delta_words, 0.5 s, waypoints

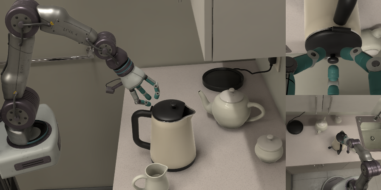R -38 663 1003, 50 87 3, 46 -29 84, 23, tips 0 -18 123, 15 9 123, -16 9 123. Camera 913, -5 54 84, 100 9 0

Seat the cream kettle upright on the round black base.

R left 110 away 2 ccw 2 tipright 3 open 2t500500500i501501500m499501500
